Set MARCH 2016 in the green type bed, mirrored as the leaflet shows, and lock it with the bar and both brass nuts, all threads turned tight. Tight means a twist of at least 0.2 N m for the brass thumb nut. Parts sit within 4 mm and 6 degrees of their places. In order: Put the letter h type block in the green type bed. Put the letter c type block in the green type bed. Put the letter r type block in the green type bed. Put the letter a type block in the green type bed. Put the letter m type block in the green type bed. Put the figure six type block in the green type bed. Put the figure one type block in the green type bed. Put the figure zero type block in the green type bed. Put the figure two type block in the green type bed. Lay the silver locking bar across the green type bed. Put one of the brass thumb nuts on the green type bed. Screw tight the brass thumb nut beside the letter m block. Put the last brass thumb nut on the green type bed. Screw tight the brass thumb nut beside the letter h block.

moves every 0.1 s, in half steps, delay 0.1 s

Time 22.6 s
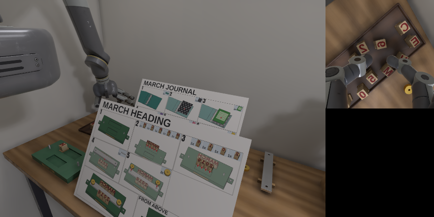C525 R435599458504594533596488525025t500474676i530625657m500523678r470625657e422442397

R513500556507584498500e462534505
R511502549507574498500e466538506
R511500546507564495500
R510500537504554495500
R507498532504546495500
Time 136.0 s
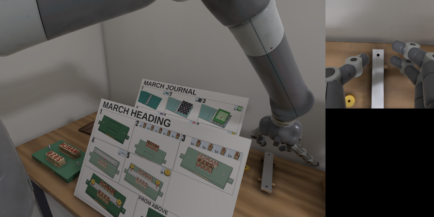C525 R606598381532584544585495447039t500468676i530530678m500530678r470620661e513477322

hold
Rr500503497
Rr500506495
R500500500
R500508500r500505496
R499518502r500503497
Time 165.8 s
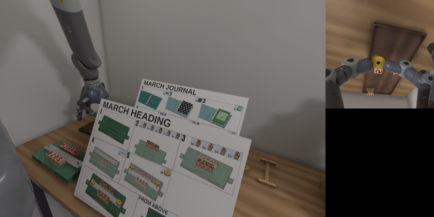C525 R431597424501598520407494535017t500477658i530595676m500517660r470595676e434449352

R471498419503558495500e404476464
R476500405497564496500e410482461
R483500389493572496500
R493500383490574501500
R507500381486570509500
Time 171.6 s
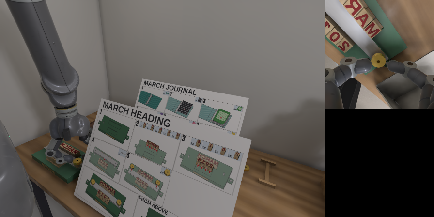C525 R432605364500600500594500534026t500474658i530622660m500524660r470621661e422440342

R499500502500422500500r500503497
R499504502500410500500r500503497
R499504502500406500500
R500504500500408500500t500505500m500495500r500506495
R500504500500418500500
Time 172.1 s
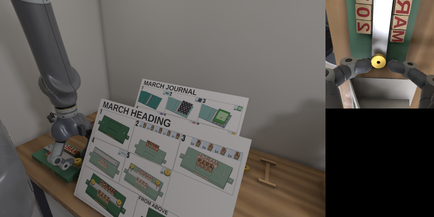C525 R432605364500600500541500591026t500474658i530625657m500523660r470618663e427440342

R497504501500434500500t500505500m500495500
R499502502500464500500t500500499m500498499
R501502503500494500500t500506496i500497502m500490494r500498501
R502502501500530500500t500509494i500494505m500485491r500494505
R502500501500558500500t500508496i500493506m500488494r500493506
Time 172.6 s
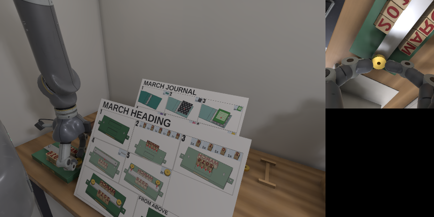C525 R431606364500600500505500600019t500476658i530623659m500519659r470622659e430440343

R503500499500580500500t500509496i500492506m500486494r500492506
R503500499500592500500t500510495i500492506m500486493r500493505
R503500499500596500500i500493505m500485493r500495504
R504502497500594500500t500511494i500492505m500485492r500493504
R504500497500582500500m500484491r500495503
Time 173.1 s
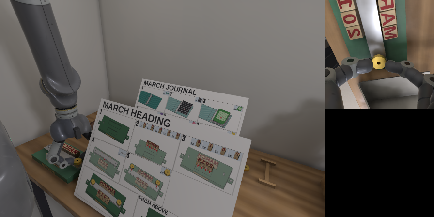C525 R431606364499600500576500565019t500476658i530612667m500519660r470613667e426440343

R504500497500566500500t500509496i500497502m500487494r500499500
R503500499500538500500t500503498i500502499m500496498r500504498e478502499
Rt500499500i500504498m500501500
Rt500498500m500503500r500502499
Rt500497500m500504500
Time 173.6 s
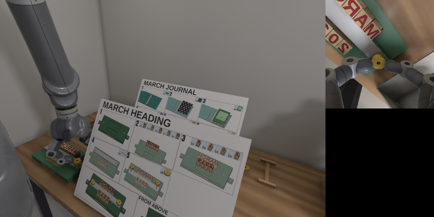C525 R432606364499600500596501529019t500476658i530610668m500519660r470612667e422441343

Rm500503500
Rt500498500
Rt500500499i500505496m500501500r500505496
Rt500501500i500509493m500501500r500509493
Ri500510492r500509492
R500500500500496500500i500508493r500507494
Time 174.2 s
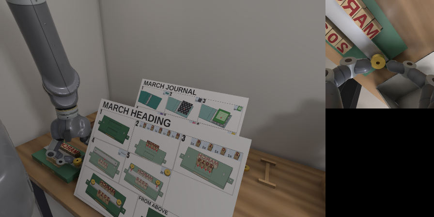C525 R432606364499600500595501530025t500474658i530617663m500523660r470619662e422441343

R500498500500472500500i500505496r500504496
R500496500500444500500i500503497
R498496499500424500500
R497498501501410498500r500505496
R499500502501404498500
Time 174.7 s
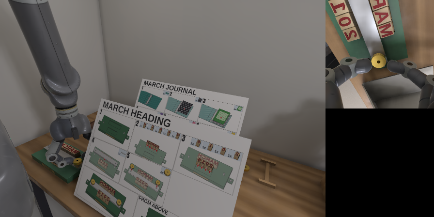C525 R432605364500600500571500570025t500474658i530621661m500523660r470621661e424440343

R499502502500408500500t500504500m500496500
R497502501499420502500t500505500m500495500
R500504500500434500500t500505500i500506495m500495500
R500502500500462500500t500500499m500499499r500499500
R499500502500494500500t500504497i500502498m500493496r500496503
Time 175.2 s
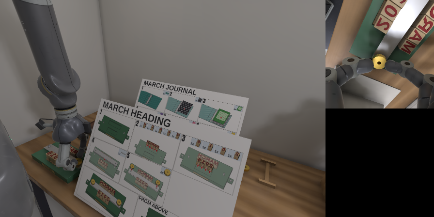C525 R431606364500600500503500600018t500477658i530621660m500519660r470625657e429440343

R501502503500530500500t500510494i500496503m500484491r500493506
R502500501500558500500t500514492i500492507m500479488r500492506
R502500501500578500500i500492506r500492506
R503500499500592500500t500516492i500492506m500478488r500492506
R503500499500596500500t500515492i500492506m500479488r500492505
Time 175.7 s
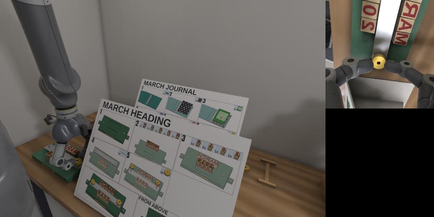C525 R431606364500600500547500588017t500477658i530615665m500518659r470615665e427440343

R503500499500594500500t500514493i500492505m500480489r500492505
R501502498500582500500t500513493i500493505m500482490r500492505
R501502498500566500500t500509495i500498501m500487493r500495503
R501502498500538500500t500503498i500503498m500495498r500501499
Rt500499500i500503498m500501500r500505497
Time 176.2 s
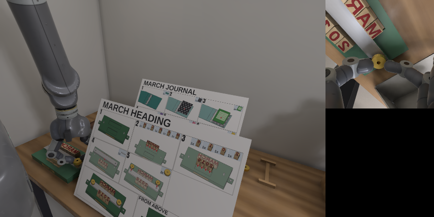C525 R432606364499600500595501531017t500477658i530606672m500518660r470604672e423440343

Rt500498500m500502500
Rt500496500m500504500
R500500500t500496500m500504500
Ri500503498m500504500r500502498
Rt500499500i500506496r500509494
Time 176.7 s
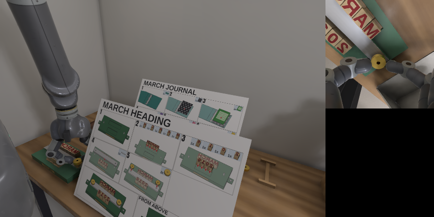C525 R432606364499600500596501529024t500474658i530610669m500521660r470609669e422441343

Rt500501500r500511492
Ri500505496r500511492
R500500500500496500500i500505496r500507494
R500498500500472500500i500505496r500505496
R500496500500444500500i500505496
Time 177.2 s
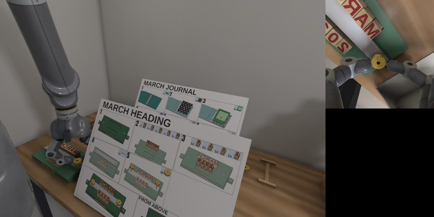C525 R432606364499600500594500534026t500474658i530614666m500523660r470622659e422441343

R500496500500422500500i500505496
R499498502501410498500i500505496
R498500504500406500500i500505496
R499502502500408500500t500504500i500507493m500496500
R500502500500418500500t500505500
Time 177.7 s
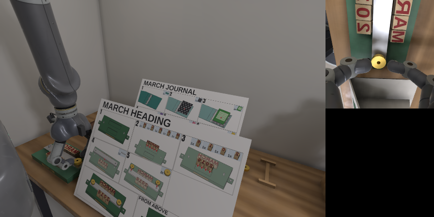C525 R431605364500600500541500591025t500474658i530620661m500523660r470625657e427440343

R498502499500434500500t500505500m500496500
R500502500500464500500t500500499m500499499
R502502501500494500500t500504497i500503498m500492496r500496504
R502502501500528500500t500510494i500499500m500484491r500493506
R502500501500558500500t500514492i500495504m500478488r500493506
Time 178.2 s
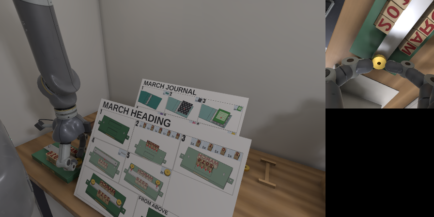C525 R431606364500600500505500600019t500477658i530620661m500519659r470623659e429440343

R502500501500580500500i500492506r500492506
R503500499500592500500t500516492i500492506m500477487r500492506
R503500499500596500500i500492505r500492506
R504502497500594500500i500492505r500492505
R504502497500582500500t500515492i500492505m500478488r500492505
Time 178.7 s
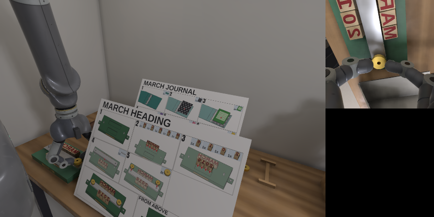C525 R431606364499600500576500565019t500477658i530609669m500519660r470611668e426440343

R504502497500566500500t500511494i500495503m500484491r500497502
R503502499500538500500t500504498i500501499m500494497r500503499
Rt500499500i500505497m500501500r500505497
Rt500498500m500502500
Rt500497500m500504500
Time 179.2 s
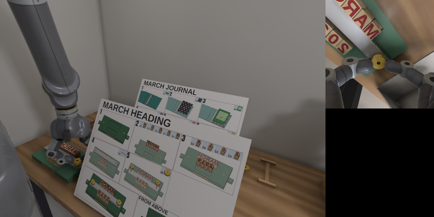C525 R432606364499600500596501529019t500476658i530607670m500519659r470609669e423441343

R501500498t500497500
hold
Rt500499500i500505497r500504497
Rt500501500i500510493m500501500r500509493
Ri500511492r500510492
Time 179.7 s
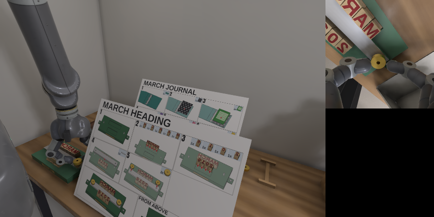C525 R432606364499600500596501530026t500473658i530614666m500522660r470614666e423441343

Ri500508493r500509493
Ri500506494r500506495
Ri500505496r500504497
R500500500500496500500i500503497
R500498500500472500500i500503497
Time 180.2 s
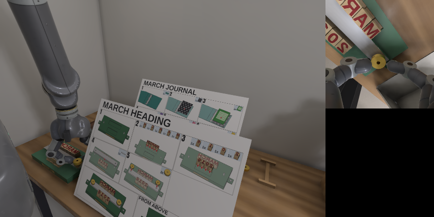C525 R432606364499600500595501530025t500474658i530620661m500523660r470624658e423441343

R499496502501444498500i500505496r500501499
R501496503501422498500i500508492r500502498
R499498502500410500500i500508493
R499500502500406500500i500505496
R497502501500408500500t500504500i500503497m500496501
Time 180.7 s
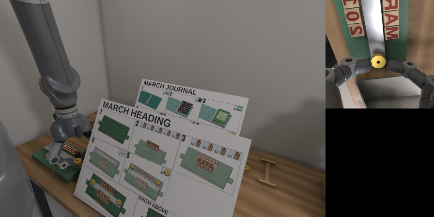C525 R432605364500600500557500582025t500474658i530623659m500523660r470623659e426440343

R498502499500418500500t500505500
R500504500500434500500t500505500m500495500
R500504500500464500500t500500499m500499499
R501502503500494500500t500503498i500497503m500494497r500501499
R501500503500530500500t500508495i500493506m500486492r500498502
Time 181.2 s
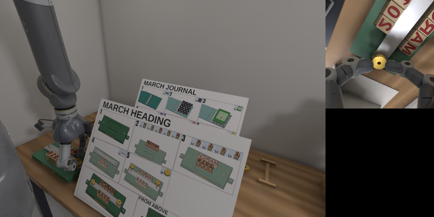C525 R431606364500600500501500600019t500477658i530625657m500519660r470622659e430440343

R502500501500558500500t500514492i500493506m500479487r500494505
R502500501500578500500t500515492i500492506r500492506
R502500501500592500500t500516492i500492506m500478488r500492506
R503500499500596500500t500515492i500492506m500479488r500494504
R503500499500594500500t500514492i500492505m500480489r500498501
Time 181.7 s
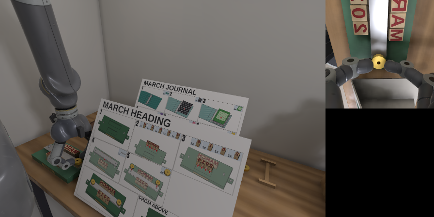C525 R432606364500600500562500578017t500477658i530613666m500518660r470609669e427440343

R503502499500584500500t500513493i500492505m500482490
R503502499500568500500t500510495i500495503m500487493r500503498e475504500
R502500501500538500500t500503498i500502499m500495498r500503498
Rt500499500i500505497m500501500r500503498
Rt500498500i500505497m500502500
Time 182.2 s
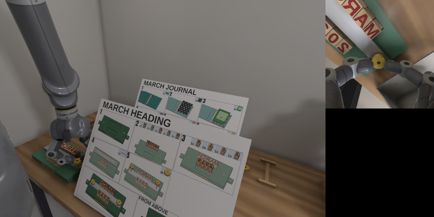C525 R432606364499600500596501529017t500477658i530607670m500518660r470604673e422441343

Rt500496500m500504500
Rm500504500
R499502497500500500500t500498500i500503498m500503500r500507496
Ri500508494m500502500r500507495
Rt500501500i500510492r500511492
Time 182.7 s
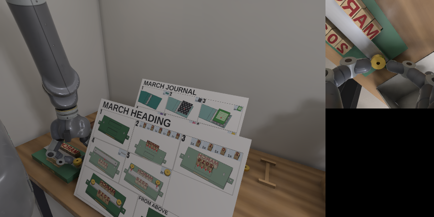C525 R432606364499600500596500529025t500473658i530612667m500522660r470606671e422441343

Ri500509492r500511492
R500498500500496500500i500506494r500512490
R500496500500472500500i500504496r500510492
R499496502500444500500i500503498
R499498502500422500500i500501500
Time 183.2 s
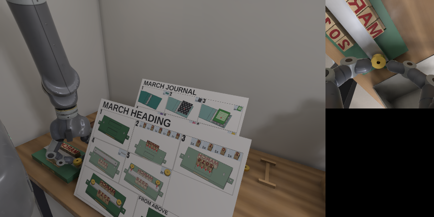C525 R432606364500600500590500544025t500474658i530623657m500523660r470623659e423440343

R499498502500410500500i500501500r500501499
R499500502500406500500
R499500502500408500500t500505500m500496500
R498502499500418500500m500495500
R498504499500434500500t500505500
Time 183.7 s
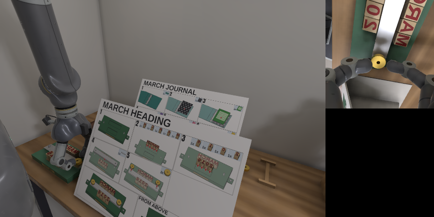C525 R431606364500600500525500597022t500476658i530624658m500521660r470624657e428440343

R502504501500464500500t500501499m500499499r500499500
R501502503500494500500t500505496i500498502m500491495r500495504
R501502503500528500500t500511493i500494505m500483490r500493506
R504502502500558500500t500515492i500491507m500478487r500492506
R504500500500580500500i500491507r500492506
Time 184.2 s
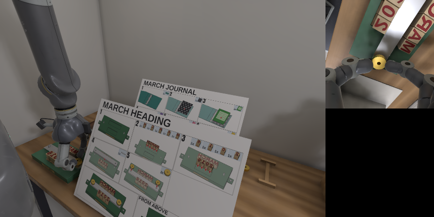C525 R431606364500600500516500599019t500477658i530620661m500519659r470619661e429440343

R504500500500594500500t500516492i500492506m500477487r500492506
R503502499500598500500i500492505r500492505
R504502497501596498500i500492505r500492505
R504502497501586498500t500515492i500492505m500478488r500492505
R504502497500570500500t500511494i500495503m500483491r500495503
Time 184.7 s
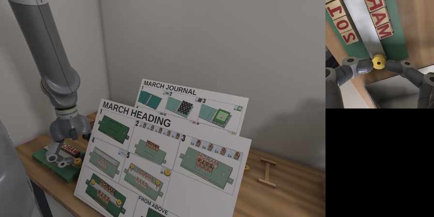C525 R431606364500600500585500553019t500477658i530607670m500519660r470607670e424440343

R503502499500540500500t500504498i500501499m500494497r500501499
Rt500499500i500505497m500501500r500505497
Rt500498500i500505497m500502500
R503502499500502500500t500497500m500504500
Rt500497500
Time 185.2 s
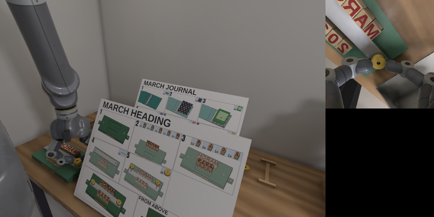C525 R432606364500600500595500530021t500475658i530608670m500520660r470608669e422441343

hold
hold
Ri500504498r500504497
Rt500501500i500510493r500510493
R500498500500494500500i500511491m500501500r500512491
R500496500500472500500i500505496r500510493
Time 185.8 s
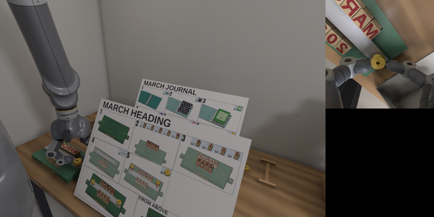C525 R432606364500600500595500530026t500473658i530615665m500523660r470615665e423441343

R500496500500444500500t500501500i500504497r500507495
R499498502500422500500i500505496r500504497
R499498502500410500500i500505496
R497500501500406500500i500505495
R497500501500408500500t500504500i500504496m500496500r500501499
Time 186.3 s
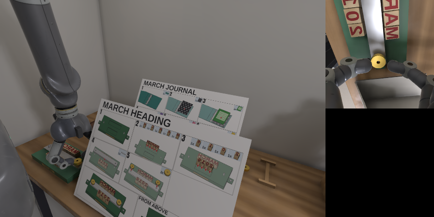C525 R432606364500600500557500582026t500474658i530621661m500523660r470624658e426440343

R499502502500420500500t500505500m500495500
R500504500500434500500
R500504500500462500500t500500499m500499499
R501502503500494500500t500504497i500502498m500493496r500497502
R502500501500530500500t500510494i500499501m500484491r500494505
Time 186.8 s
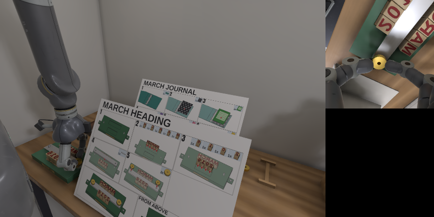C525 R431606364500600500501500600018t500477658i530620661m500519659r470625657e430440343

R502500501500558500500t500514492i500495504m500479488r500493506
R502500501500578500500t500514492i500494505r500492506
R503500499500592500500t500516492i500493505m500478488r500492506
R503500499500596500500i500494504r500492506
R503500499500594500500t500515492m500480488r500492505
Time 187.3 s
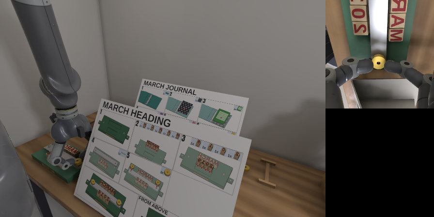C525 R432606364500600500563500578017t500477658i530610669m500518659r470613666e427440343

R501502498500582500500t500514492i500500499m500481489r500492505
R501502498501566498500t500510495i500502499m500486493r500495503
R501500498501538498500t500503499m500495498r500502499
R502500501500512500500t500499500i500503498m500501500r500505497
Rt500498500m500502500r500505497
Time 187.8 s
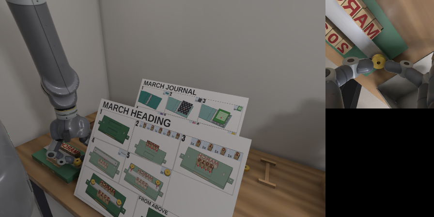C525 R432606364500600500596500529017t500477658i530606672m500518660r470607670e423441343

Rt500496500m500504500
R500502500m500504500
Ri500504497m500503500r500501499
Rt500499500i500508495m500502500r500507495
Rt500501500i500515490r500510492
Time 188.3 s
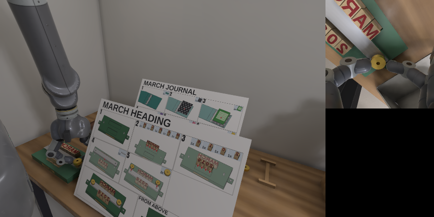C525 R432606364500600500596500529025t500473658i530603673m500522660r470611668e423441343

Ri500512491r500510492
Ri500513489r500507494
Ri500510492r500505496
Ri500508494
R500498500500496500500
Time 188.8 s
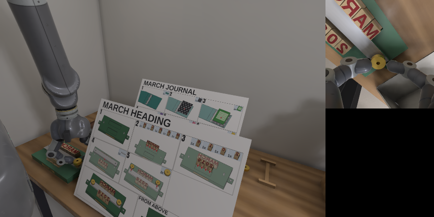C525 R432606364500600500596500529025t500474658i530623659m500523660r470624657e423441343

R500496500500472500500
R500496500500442500500i500501499
R500498500500422500500
R499498502500410500500i500502498
R499500502500406500500
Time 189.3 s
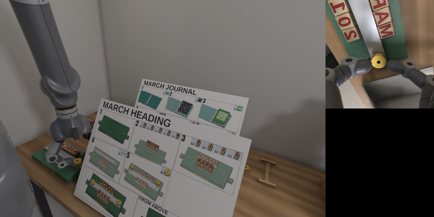C525 R432606364500600500571500570025t500474658i530623659m500523660r470625657e425440343

R497500501500408500500t500505500m500496501
R499502502500418500500
R499504502500434500500t500505499m500495500
R499502502500464500500t500501498i500502498m500498498
R501502503500494500500t500506496i500499500m500491494r500496503
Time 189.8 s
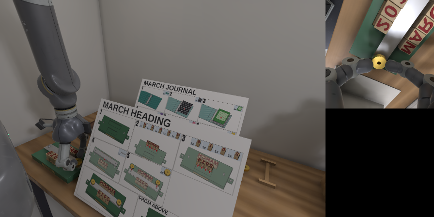C525 R431606364500600500503500600019t500477659i530622659m500519660r470625657e430440343

R502502501500530500500t500512493i500496503m500483490r500493506
R502500501500558500500t500515492i500494505m500479488r500493506
R504500500500580500500i500494504r500492506
R504500500500592500500t500517491i500495503m500477487r500492506
R503500499500596500500i500496502r500492506
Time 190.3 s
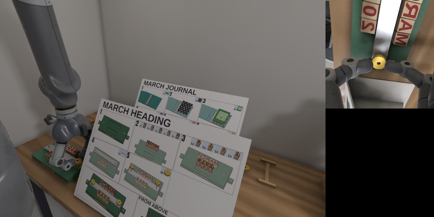C525 R431606364500600500547501588019t500476658i530611668m500519659r470615665e428440343

R504502497500594500500t500516491m500478487r500492505e473502499
R504502497500584500500t500515492i500503498m500479488r500492505
R504502497501568498500t500511494i500504498m500484492r500497502
R503502499501540498500t500504498i500502499m500494497r500503499
Rt500499500i500500499m500501500r500505497
